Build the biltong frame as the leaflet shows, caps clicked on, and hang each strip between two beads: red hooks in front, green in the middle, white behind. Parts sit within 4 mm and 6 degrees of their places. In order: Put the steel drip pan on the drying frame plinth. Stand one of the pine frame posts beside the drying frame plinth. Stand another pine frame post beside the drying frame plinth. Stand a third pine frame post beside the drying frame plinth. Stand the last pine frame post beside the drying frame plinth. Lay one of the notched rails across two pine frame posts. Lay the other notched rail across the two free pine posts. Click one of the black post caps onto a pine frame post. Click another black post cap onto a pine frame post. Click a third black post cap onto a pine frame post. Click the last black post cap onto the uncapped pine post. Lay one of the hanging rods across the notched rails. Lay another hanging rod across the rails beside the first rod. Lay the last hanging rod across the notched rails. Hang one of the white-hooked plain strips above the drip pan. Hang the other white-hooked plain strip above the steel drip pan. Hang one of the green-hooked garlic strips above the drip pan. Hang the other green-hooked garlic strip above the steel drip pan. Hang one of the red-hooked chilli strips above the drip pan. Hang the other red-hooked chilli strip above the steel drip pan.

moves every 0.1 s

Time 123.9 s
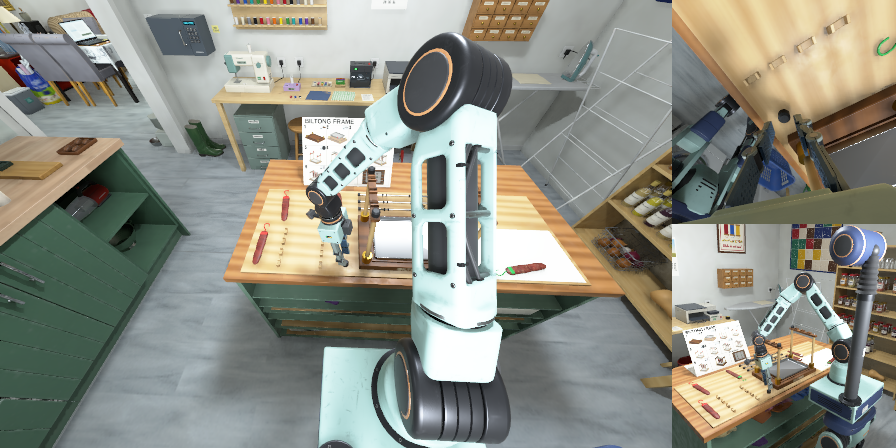C550 R506661352520598494529500596036e533524320

R500500500
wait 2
R500502500
R500506500
R500511500
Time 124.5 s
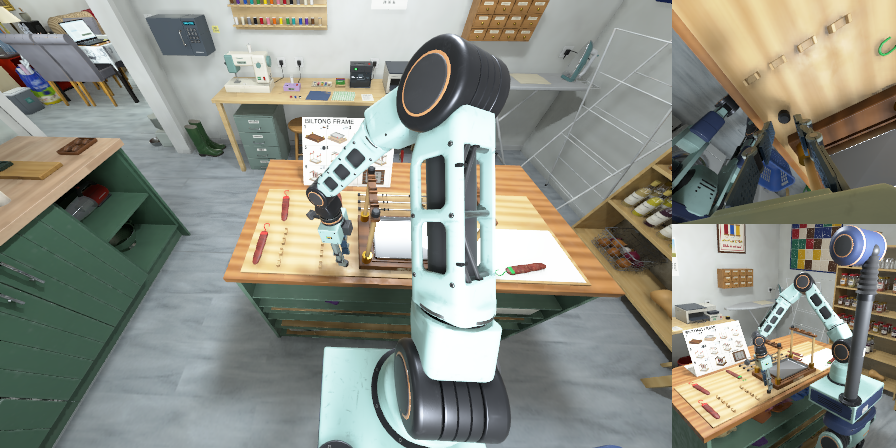C550 R506662352520598494529500596036e533525321

R501514500
R502514500
R502511499
R502508499
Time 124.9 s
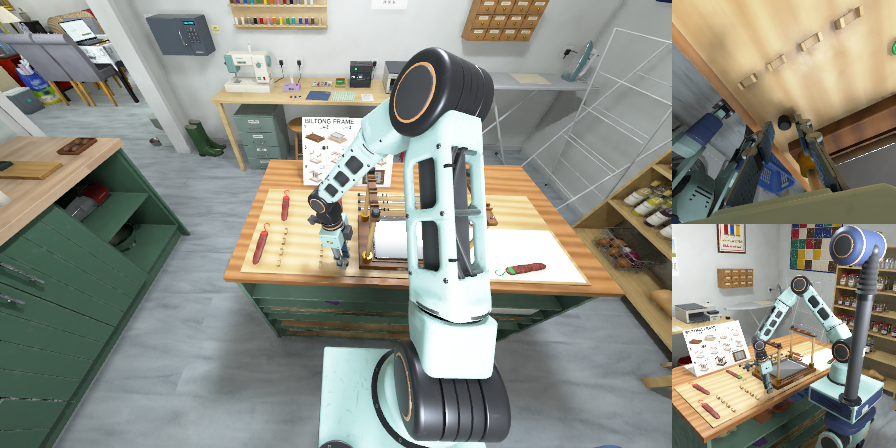C550 R506668352520598494529500596036e531528324

R502504500
R501502500
hold
hold
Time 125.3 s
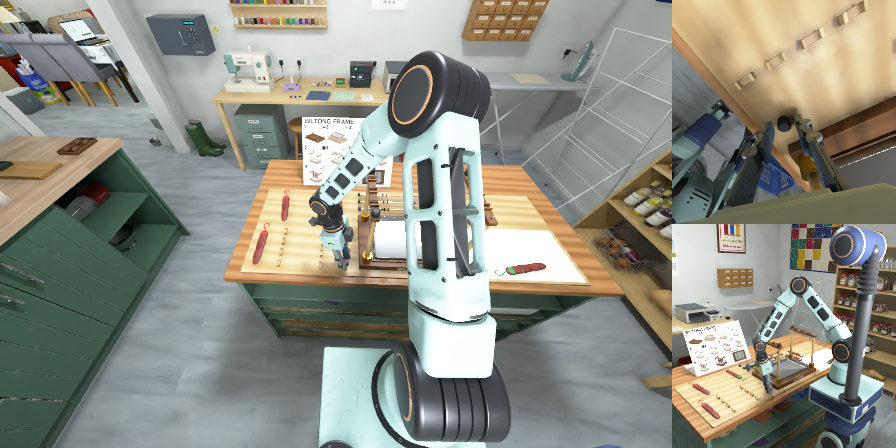C550 R507669352520598494529500596036e531529324

R499500500500500500463
hold
hold
hold
